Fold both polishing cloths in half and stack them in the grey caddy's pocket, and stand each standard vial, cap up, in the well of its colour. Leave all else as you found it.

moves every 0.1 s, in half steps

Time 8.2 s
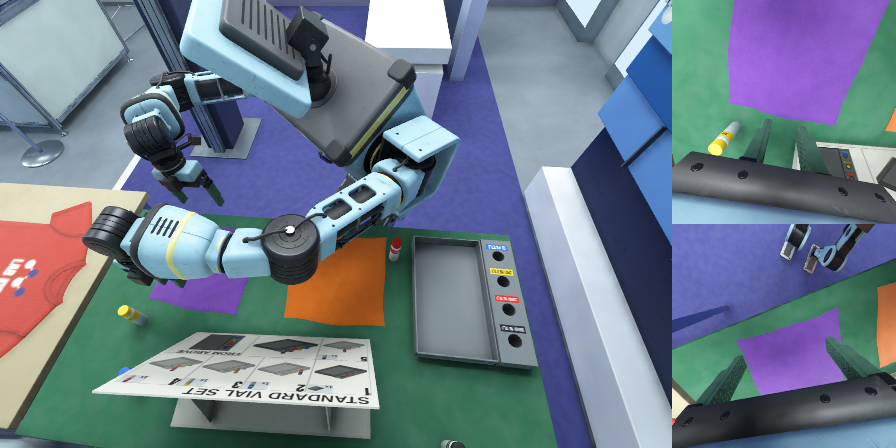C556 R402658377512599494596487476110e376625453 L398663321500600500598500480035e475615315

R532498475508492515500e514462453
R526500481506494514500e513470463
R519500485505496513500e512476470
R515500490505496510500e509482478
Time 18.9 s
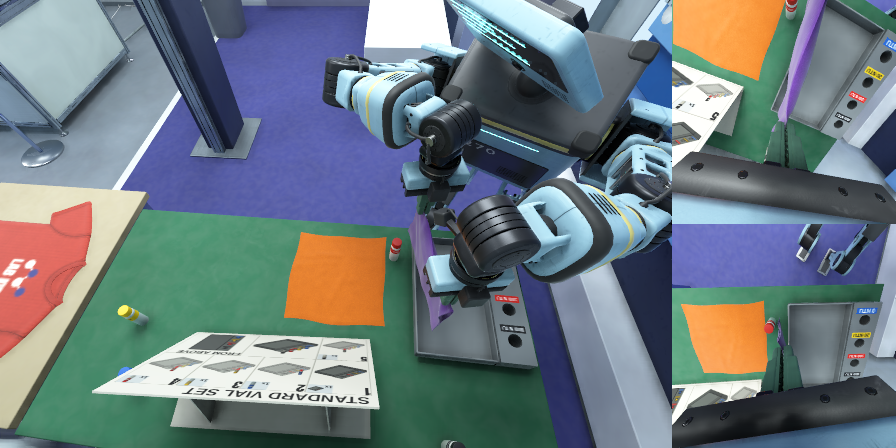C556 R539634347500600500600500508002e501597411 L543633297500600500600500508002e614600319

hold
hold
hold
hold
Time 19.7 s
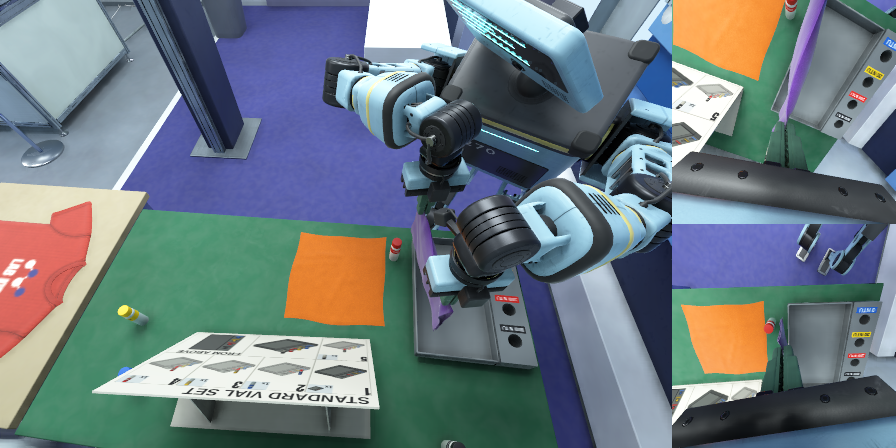C556 R540634347500600500600500506002e501597410 L543633297500600500600500506002e613600319

R527500500500518500500 L493506499500520500500
R534506499500524500500 L492514500500524500500
R530528497500522500500 L492532500500520500500
R521550498500516500500 L494554497500514500500
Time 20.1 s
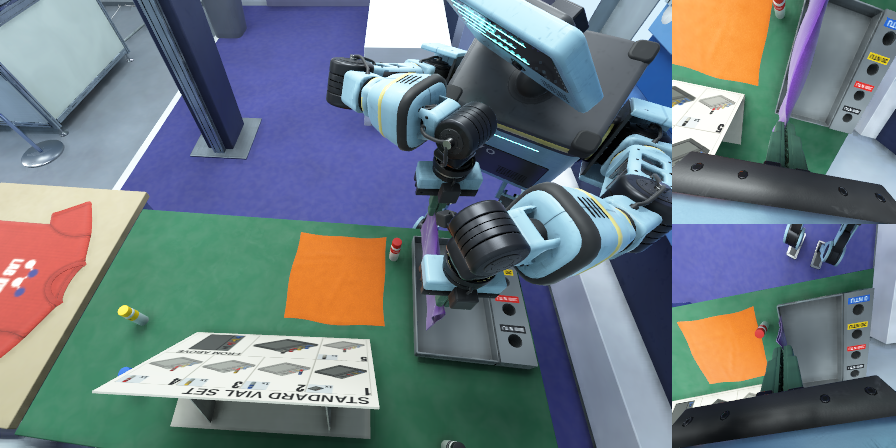C556 R546636347499600500600501491002e503597408 L541637297500600500600500491002e612602319

R511572500 L498574496500508500500
R507582501e488536495 L503584497
R514580499e497530489 L513580498500500503500
R524568498500500503500 L524568498502500504500
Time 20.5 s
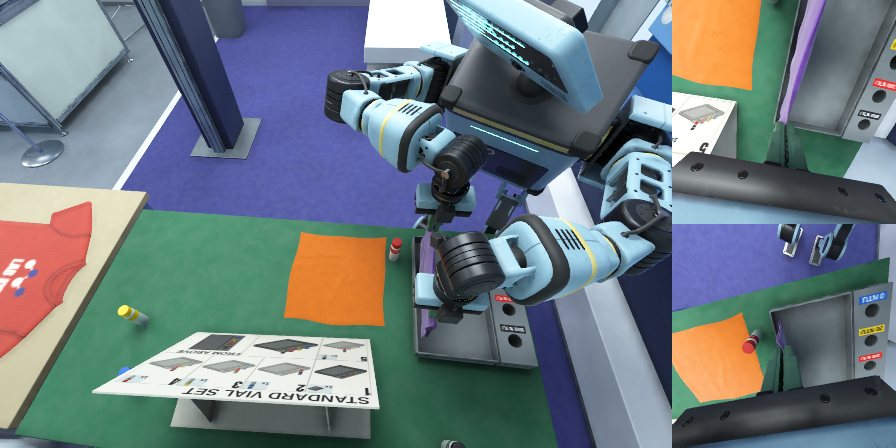C556 R549653346499600500599501487002e502604406 L542654296500600500599500487002e617611312

R534554496502500507500 L535554494502500507500
R539544496502500510500 L539544493502500510500
R545540495502500513500 L544538494502500513500
R545540495501500514500 L546538494502500515500
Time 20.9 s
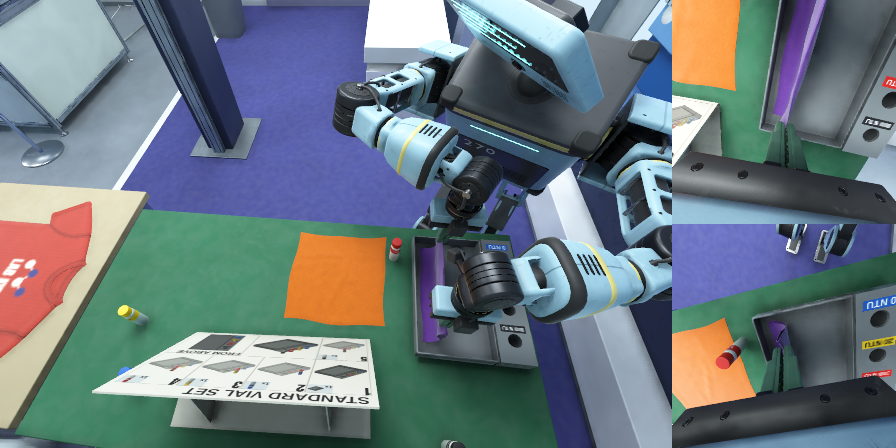C556 R557664345492600501599508487002e507607398 L551665295493600501599508487002e631617304

R545538495501500514500 L545540493502500515500
R544540497502500515500 L544540491502500515500
R541540497502500515500e554504460 L539540493502500515500
R539540496502500515500e554506463 L539542493502500515500
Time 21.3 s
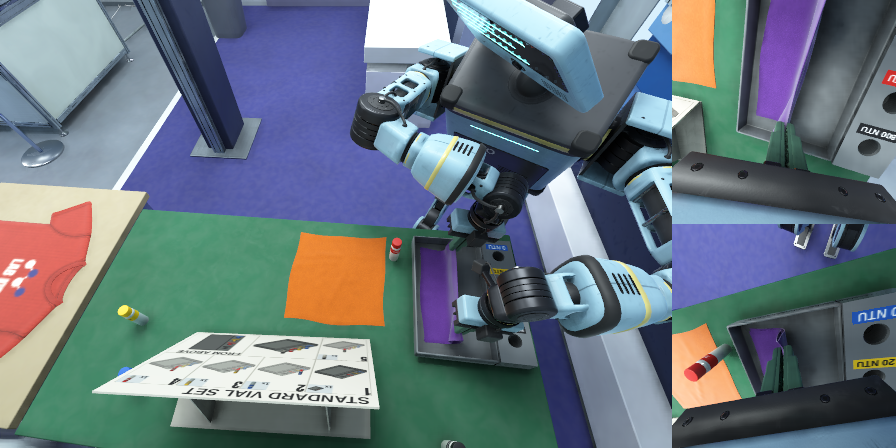C556 R567673344481598502597520487002e518608389 L560674294481598502597519487002e648624298

R537540496502500515500e555512464 L537540493502500515500
R535540497502500515500e554510468 L534538493502500515500
R530532497502500513500e550510473 L530532495501500514500
R524522498502500510500 L525522493500500511500
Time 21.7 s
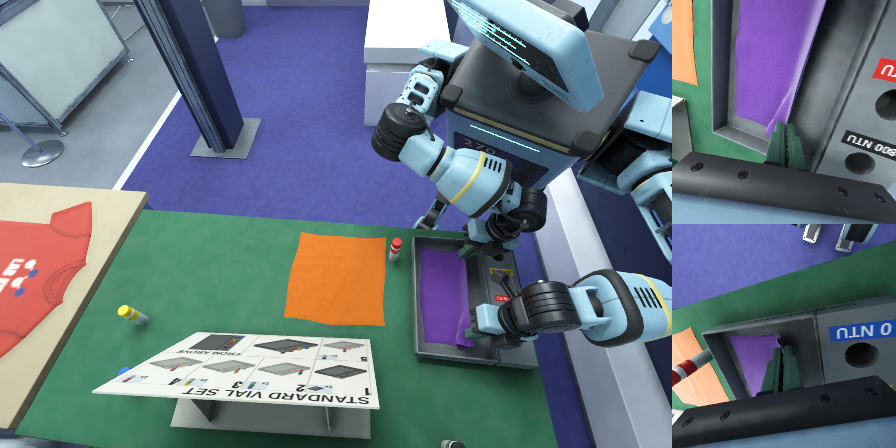C556 R574681343469595504594531487002e530611382 L568682293470595504594531488002e661630297

R517514499502500507500 L518514495502500507500
R511506500 L510506495502500504500
L503502497
hold
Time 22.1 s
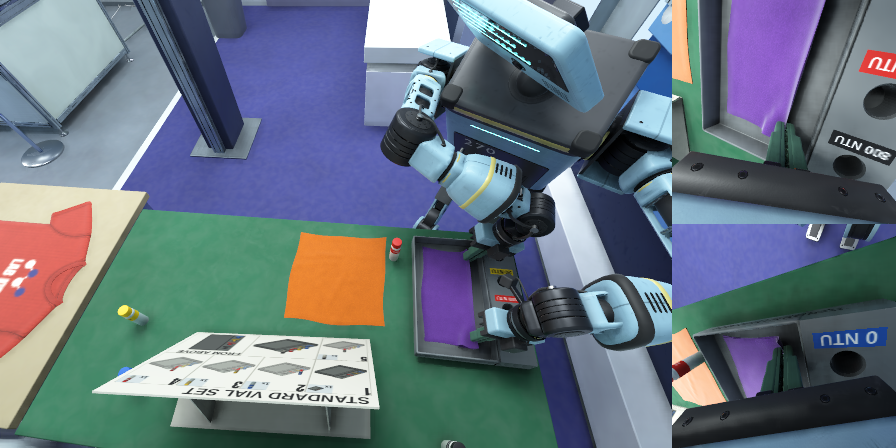C556 R577683342466594504593534488002e534612380 L571684293466594505593534488002e666632297

R500498503500500500500
hold
hold
R500498500503500500516 L500498497497500500516
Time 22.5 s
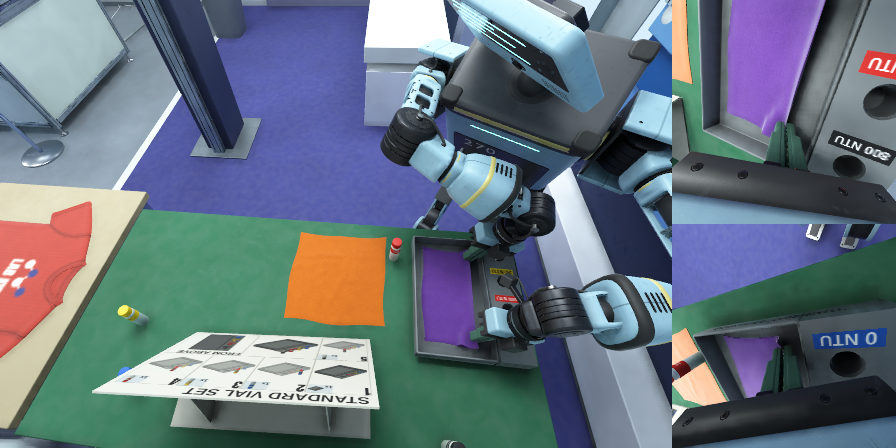C556 R577683343466594504593534488002e534612380 L571684293466594505593534488002e666632297

L500496497
R500498500500500500500 L500498500500500500500
hold
hold
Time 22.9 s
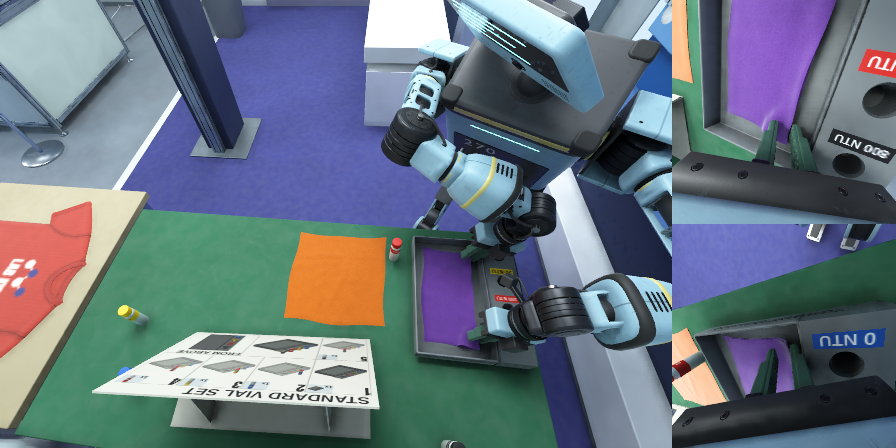C556 R577683343466594504593534488018e534612380 L571684293466594504593534488018e666632297

hold
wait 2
R503486500 L503486500
R504470498e499496501 L506470500
R503452500500498497500e492488506 L508446500
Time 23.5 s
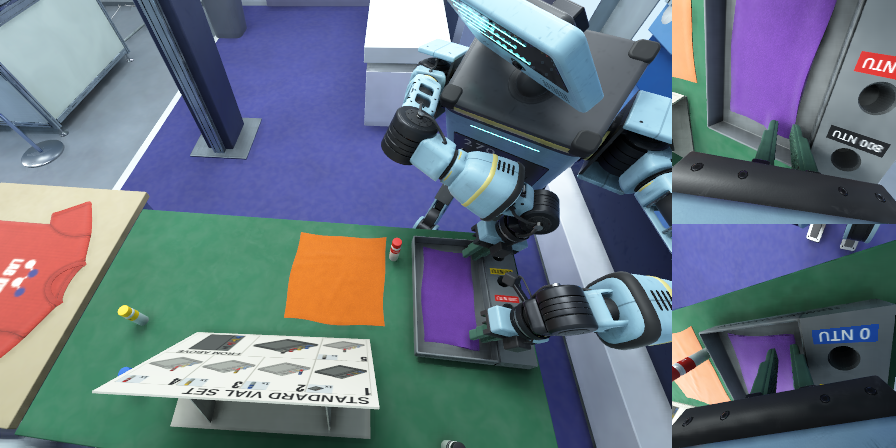C556 R578679342466594504593534488018e534611381 L571681293466594504593534488018e667631297

R494440500500496494517 L508426500501498499517
R472440501500492489500 L503412500501496496500e492452500
R446448502501486482500 L494406500501496493500
R424460503501480476500 L483406501500494489500
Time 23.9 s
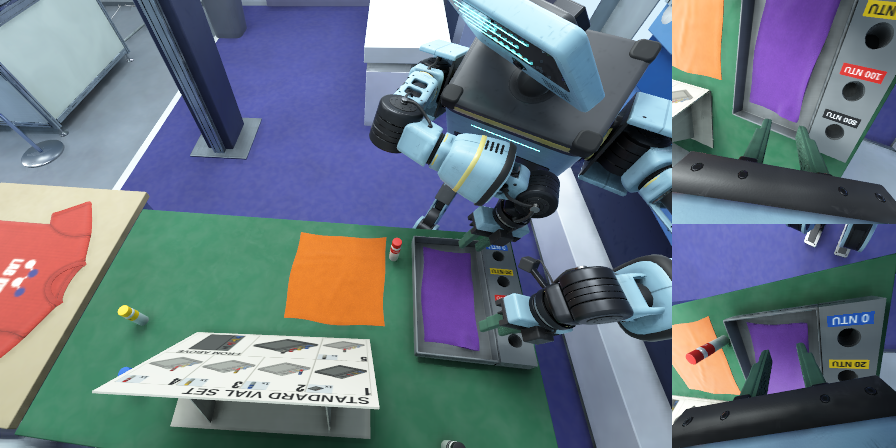C556 R572667343474597502596526494035e524606386 L572662292468595504594532490035e665621297

R411468505502478472500 L476416502499490486500
R411470505502480472500 L468438503499486483500
R420470504502482474500 L463466501501482479500
R441478502501484482500 L458494502501480476500
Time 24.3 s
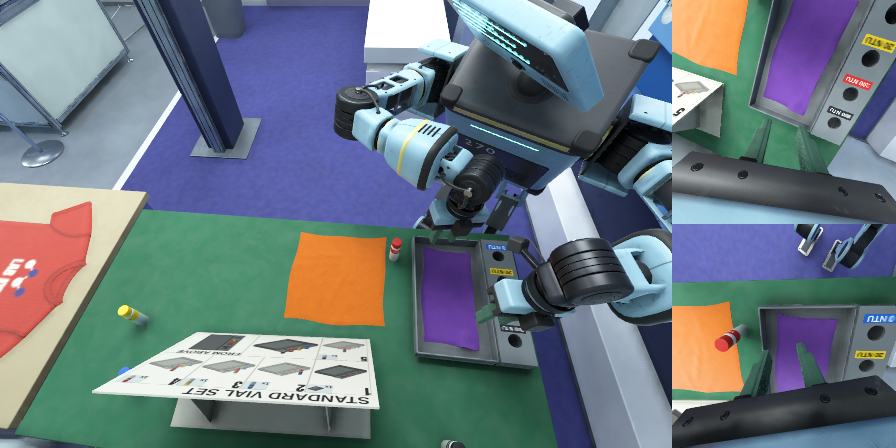C556 R553660344495600500599505510035e505609400 L565649293481598501598519500035e650612299

R460486502500490489500 L456520500501482476500
R480494501500496494500 L463548501501484479500
L472564501499486483500
L482558499498490490500
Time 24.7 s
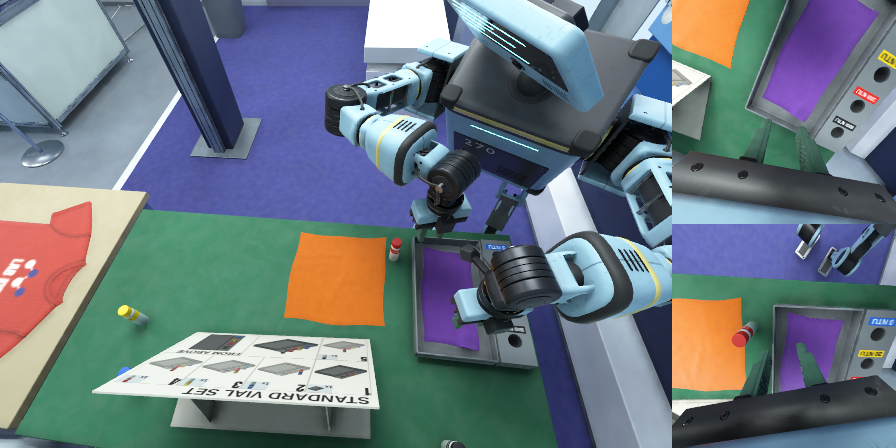C556 R548658344501600500599499515035e500611405 L557657293498600501599502513035e634613303

L487540499500494494500
L494522500
hold
hold
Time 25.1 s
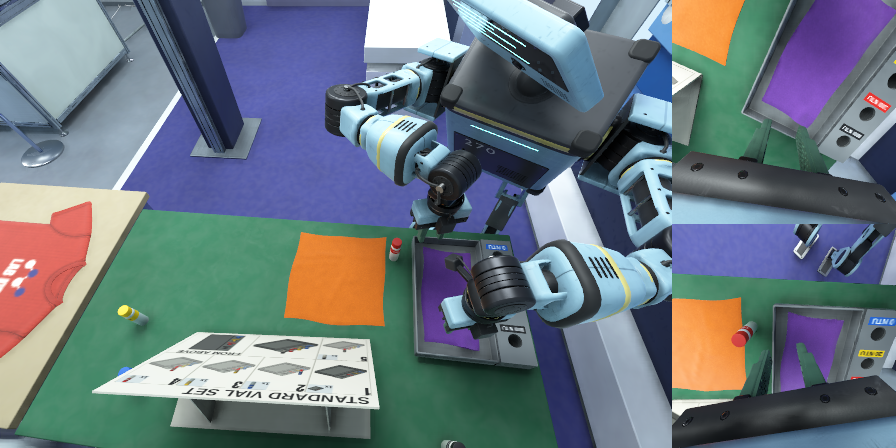C556 R548658344500600500599500515035e501611404 L556663293500600500599500515035e631615304

hold
B503498496
B512491484
B523482468
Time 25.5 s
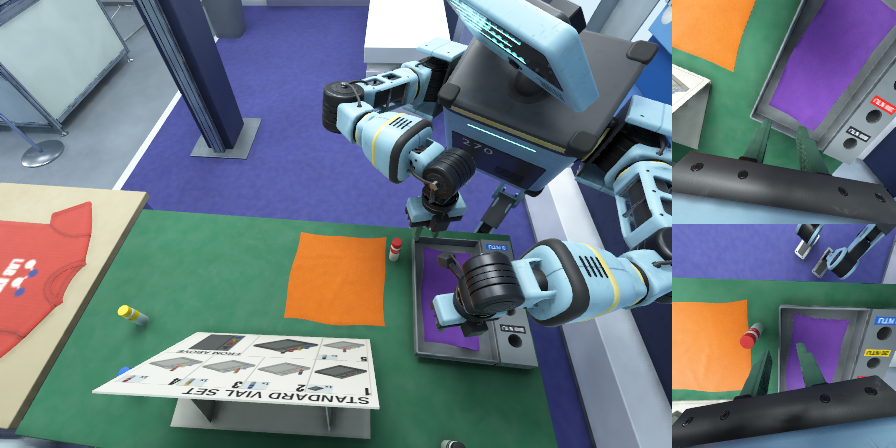C556 R542657346500600500599500511035e498611406 L548663294499600500599501512035e627615303

B532475454
B537471446
B538470445
B534473451
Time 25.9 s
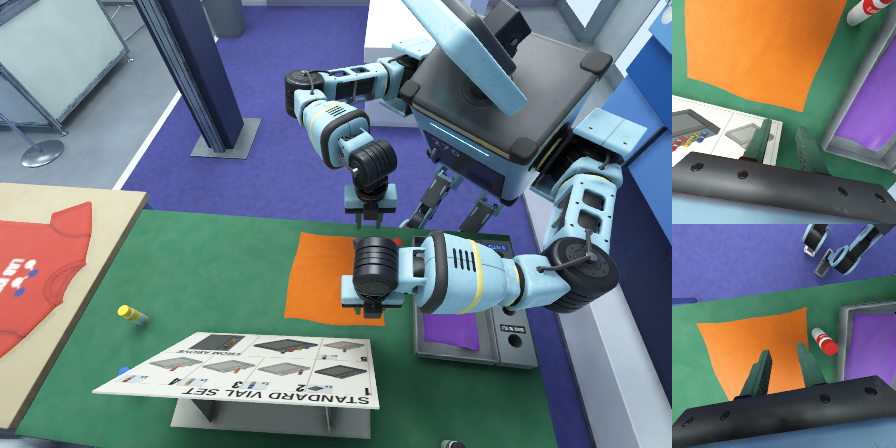C556 R507658356500600500600500495035e476611422 L505663304500600500600500496035e587615300

B527479462
B516488477
hold
hold
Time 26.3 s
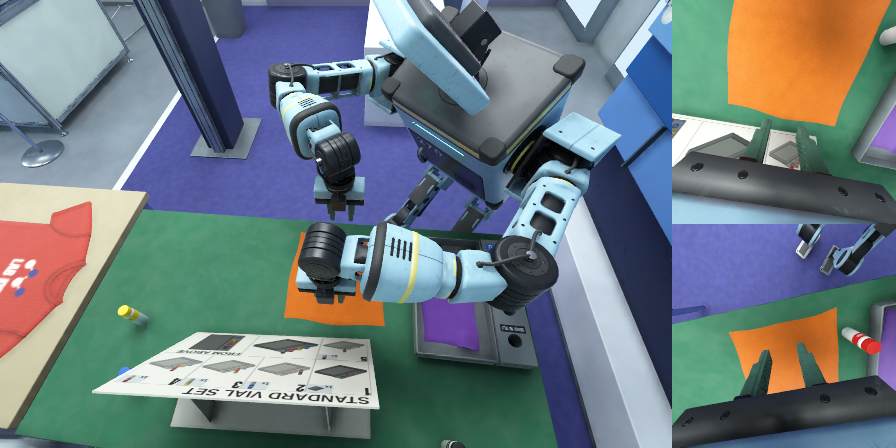C556 R496658361501600500599499489035e465611431 L491663309501600500599499490035e567615301

hold
hold
hold
hold
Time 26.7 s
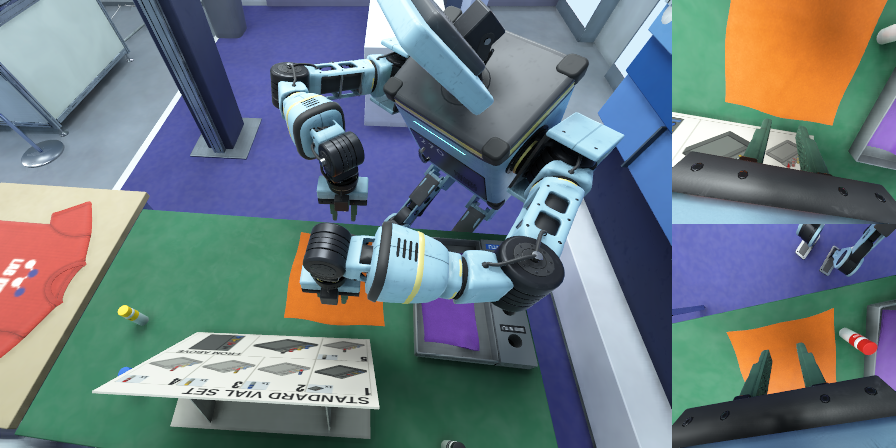C556 R497658361500600500599500490035e466611431 L491663309500600500600500490035e568615301

hold
hold
hold
hold
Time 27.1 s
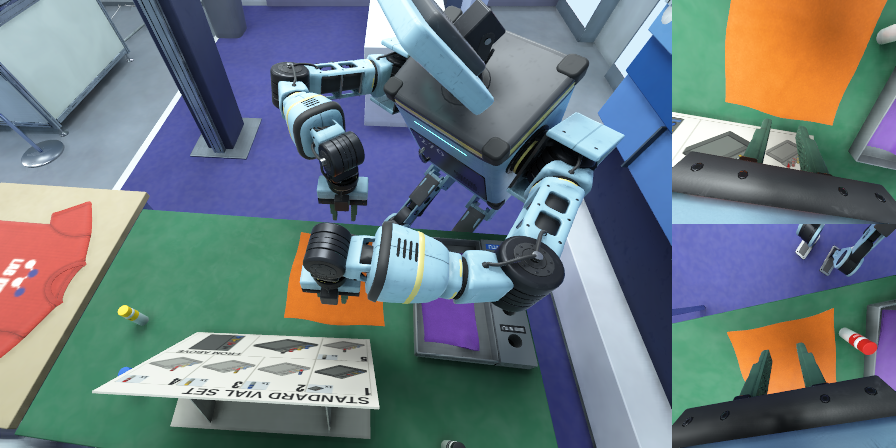C556 R497658361500600500599500489035e466611431 L491663309500600500600500490035e568615301

hold
R499514499 L499512499
R496532499 L496526499
R491556497500498500500 L494546497
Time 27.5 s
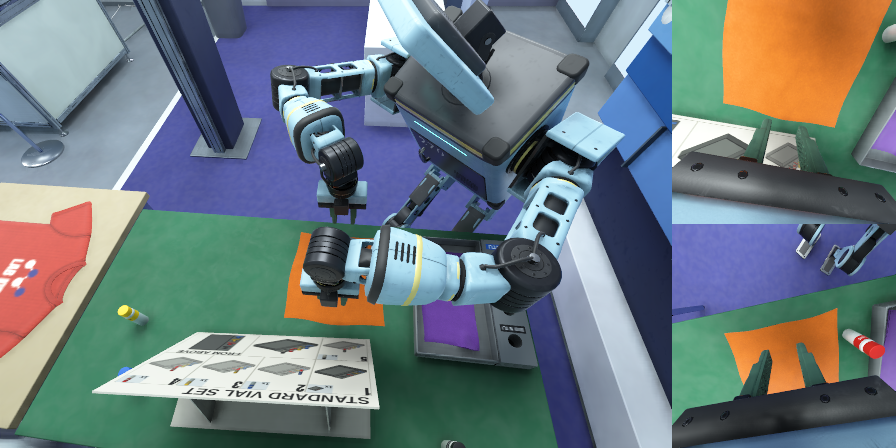C556 R496663361500600500599500490035e466613431 L491667309500600500600500490035e567617301

R491574497 L491562497500498500500
R493580496500498500500 L493568496
R494574497e498534496 L494566497
R499564499e499528499 L497558497499500501500
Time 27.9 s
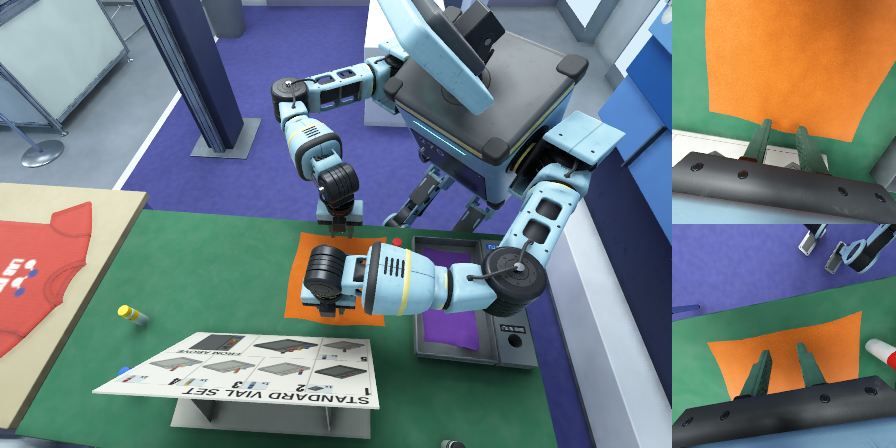C556 R494680360500600500600500491035e465621431 L490682309500600500600500491035e566624301

R500550500e500526497 L499548499
R500534500e499518501 L500534500
R500522500 L500522500
L500510500
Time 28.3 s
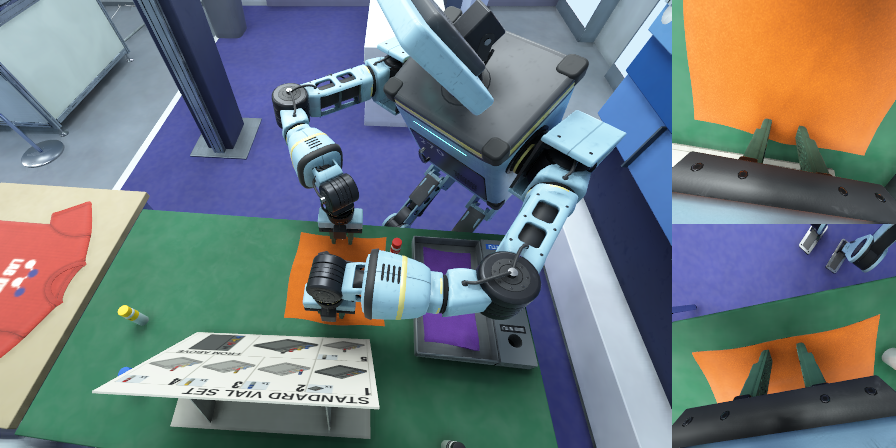C556 R494687360500600500600500491035e464626430 L490688309500600500600500491035e566628301

R500502500
hold
L500500500
hold
R500502500 L500502500
R500506500 L500506500
R500508500 L500508500
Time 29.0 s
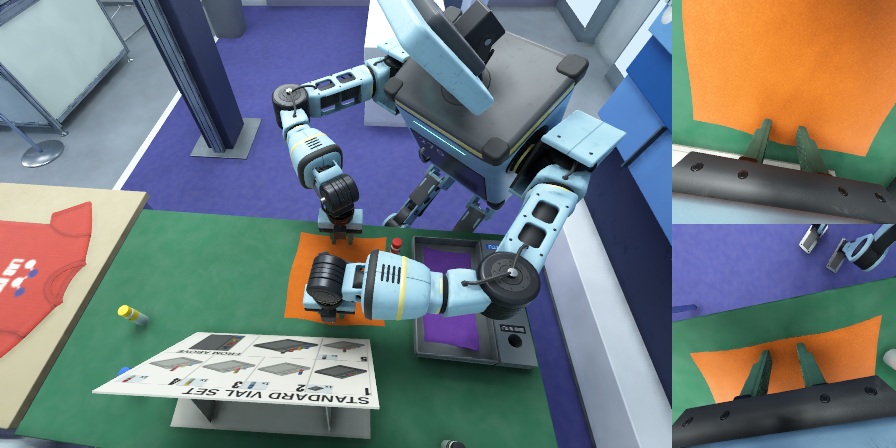C556 R494687360500600500600500491035e464626430 L490689309500600500600500491035e566629301

R500508500 L500506500
L500508500
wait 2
R500506500500500500490 L500508500500500500490
hold
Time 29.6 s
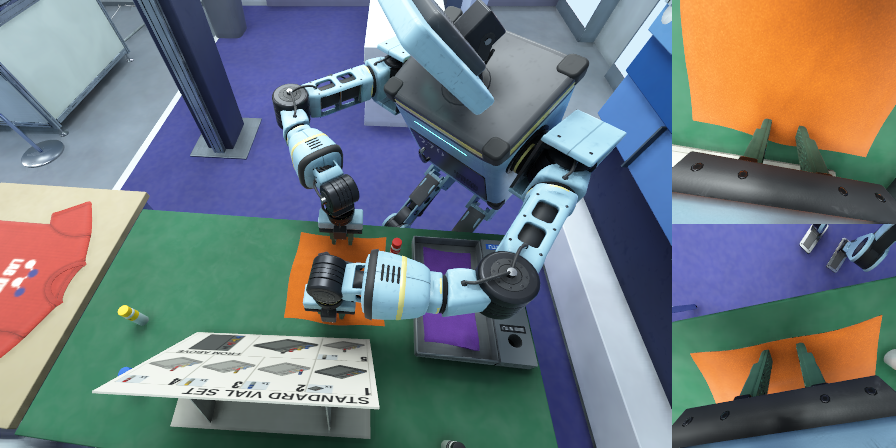C556 R494687360499600500600501491029e464626430 L490689309500600500600500491033e566629301

R500506503501500499490 L500508503500500500490
R500508500501500499490 L499508501501500501490
R499508499500500500490 L497508500501500501490
R500506500499500499492 L497506500500500500492
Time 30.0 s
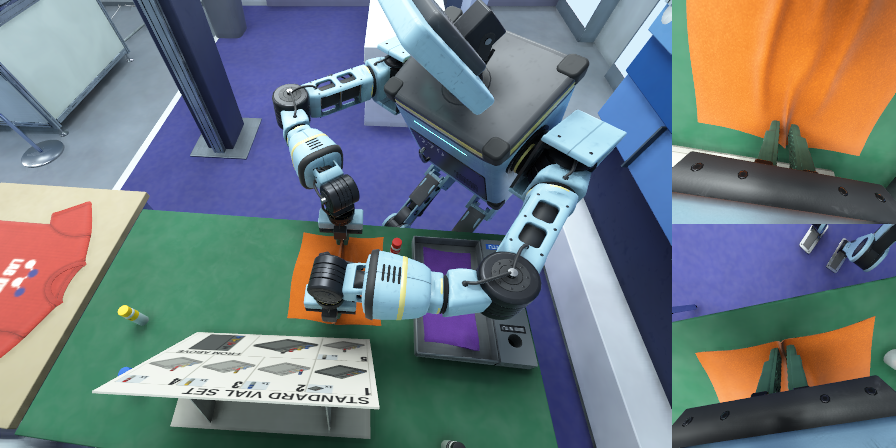C556 R494687360499600500600501491009e464626430 L490689309500600500600500491014e566629301

L496508502500500500493
R499508501501500499495 L497508500
R500508500 L499506499501500501495
hold
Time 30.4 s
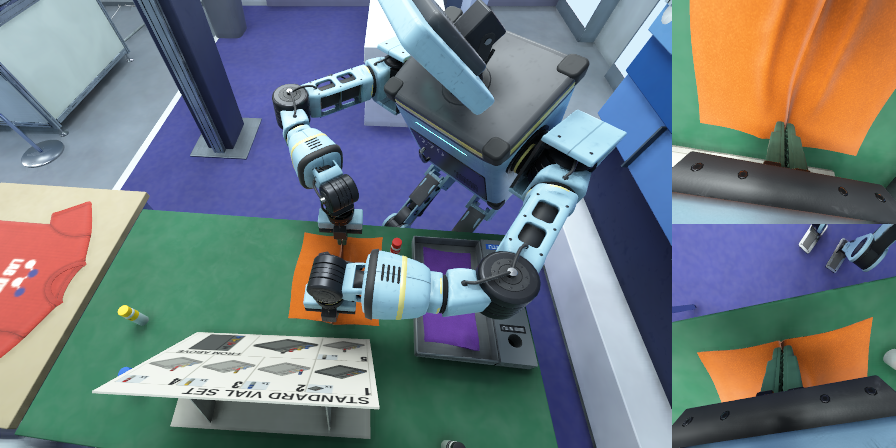C556 R494687360500600500600500491002e464626430 L490689309500600500600500491002e566629301

R500508500500500500500
hold
hold
R500494500 L497494500
R500478500 L497476500
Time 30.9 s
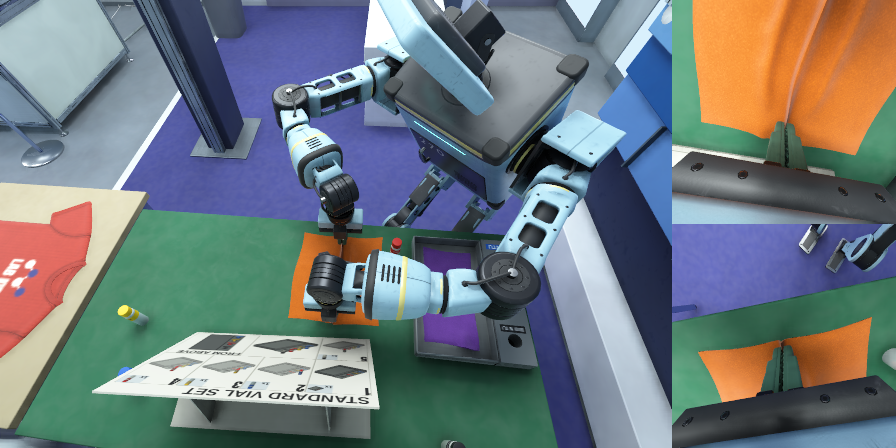C556 R494686360500600500600500491002e464626431 L490688309500600500600500491002e566629301

R499450499 L499446499
R500426500 L500424500
R500416500e503452503 L503412500
R500414500 L501410501
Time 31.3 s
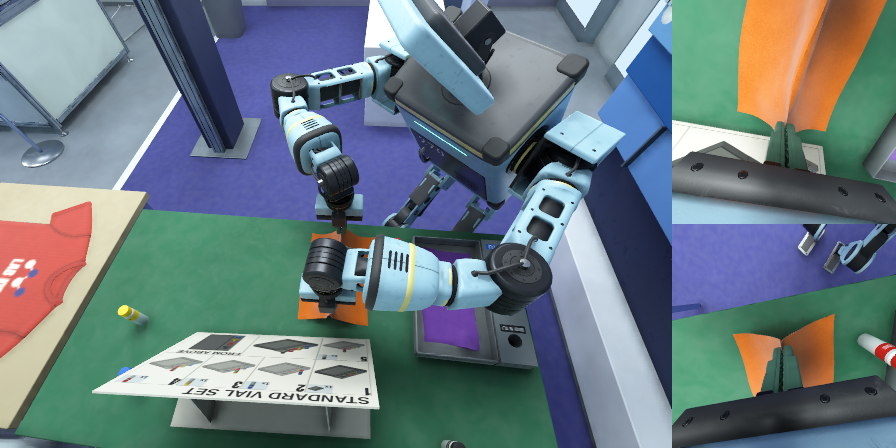C556 R494670360500600500600500491002e465619431 L490671308499600500600501491002e566621301

R500412500 L500408500
R499412501 L501410501
R499410501 L501408501
R500412500501500501500e514452497 L501410501
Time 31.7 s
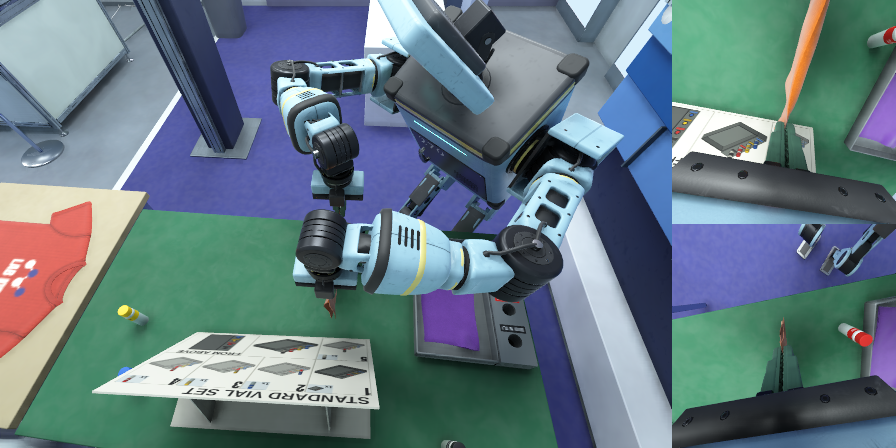C556 R494650360500600500600500491002e466609431 L490651309500600500600500491002e566611303

R500416500e517448497 L500412500
R499422499 L500420500
R499442499 L500438500
R500464500 L500462500
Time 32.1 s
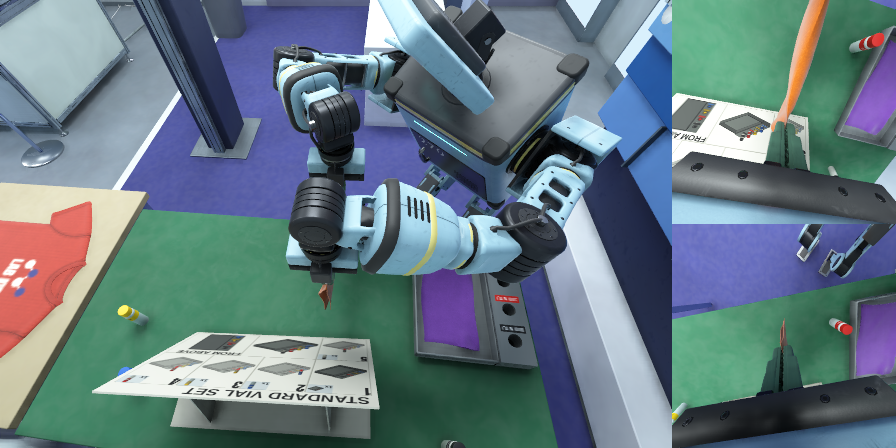C556 R494635360500600500600500491002e470600430 L490635308500600500600500491002e564602308

R500482500 L500484500
L500496500
hold
hold
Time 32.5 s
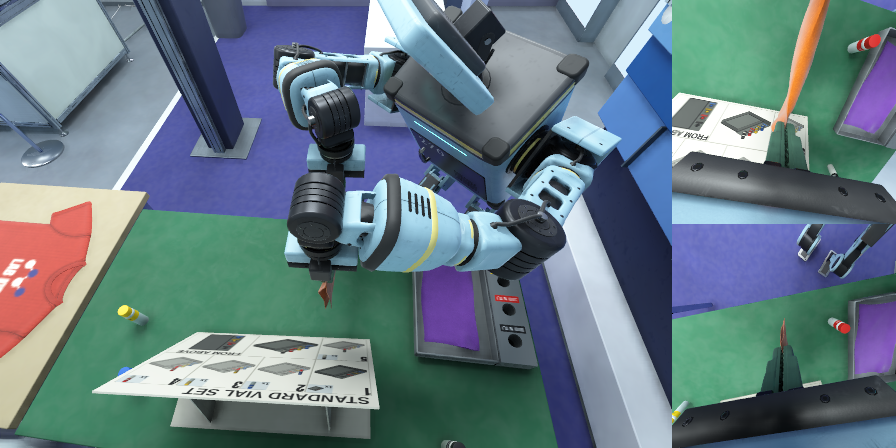C556 R494634360500600500600500491002e470599430 L489634309500600500600500491002e563601309

hold
hold
hold
B494504508
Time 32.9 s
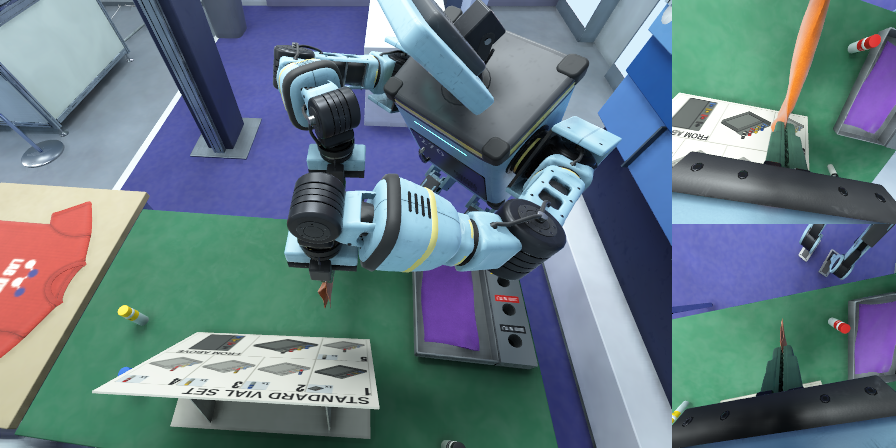C556 R494634360500600500600500491002e470599430 L490634308500600500600500491002e563601309

B483511523
R507498498 B471518540
B462523552
B457526559
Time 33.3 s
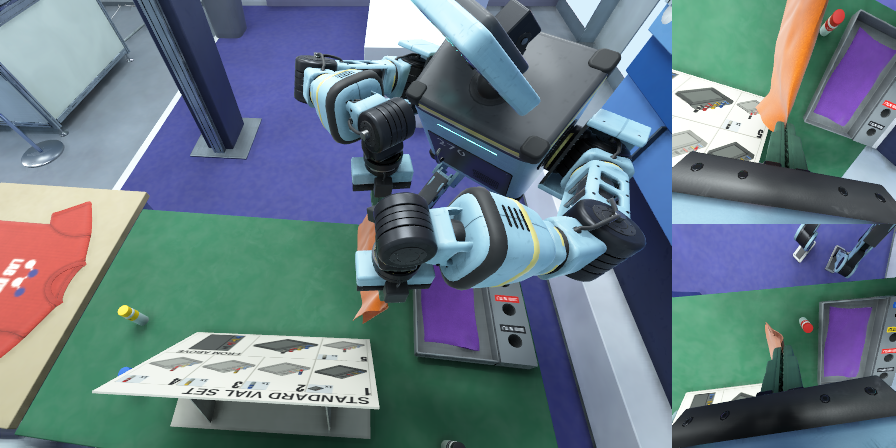C556 R520634350500600500600500504002e484599418 L522634298500600500600500504002e590601308

B458526558
B464522550
B474516536
B486508519
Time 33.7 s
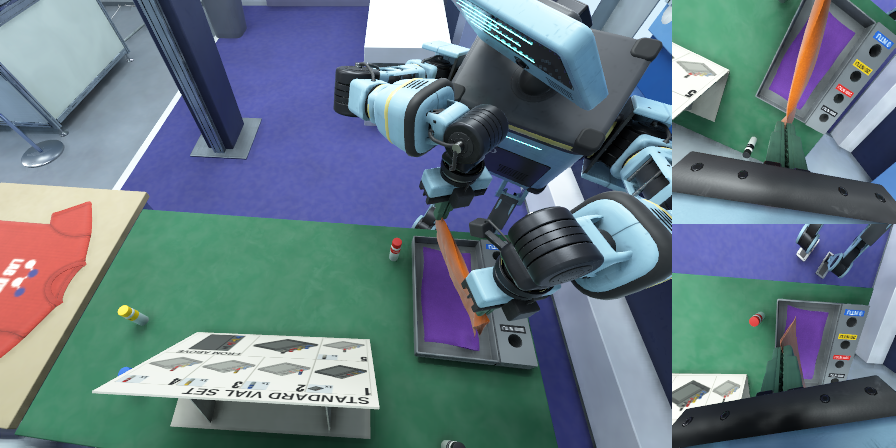C556 R549633343499600500598501518002e505599404 L559633292499600500598501518002e627601311

hold
hold
hold
hold
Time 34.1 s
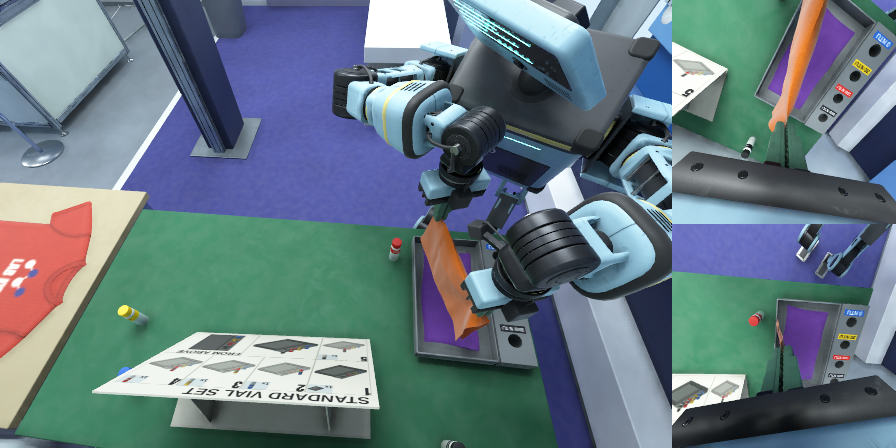C556 R548634343500600500598500518002e506599404 L557634292500600500598500518002e628601312

hold
hold
hold
hold
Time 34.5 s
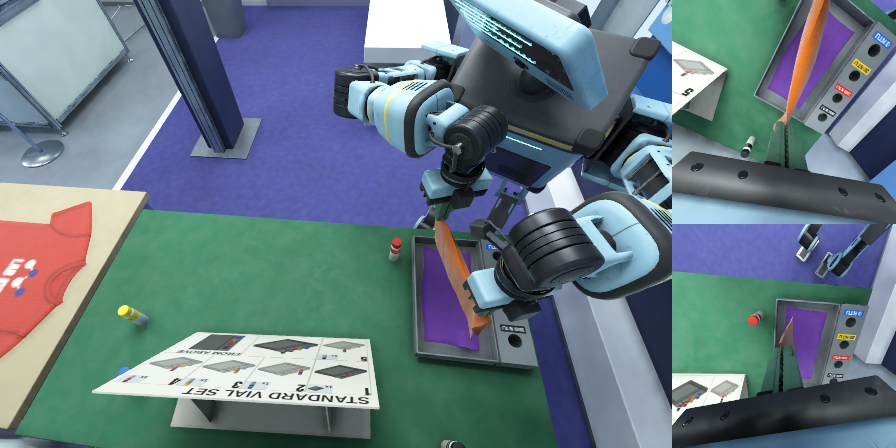C556 R548634343500600500598500518002e506599404 L557634292500600500598500518002e629601312

hold
hold
hold
hold
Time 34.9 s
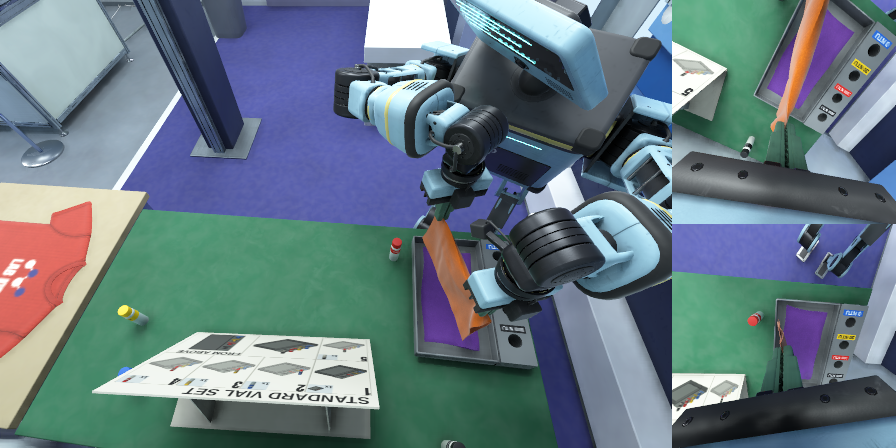C556 R548634343500600500598500518002e506599404 L558634292500600500598500518002e629601312

hold
hold
hold
hold
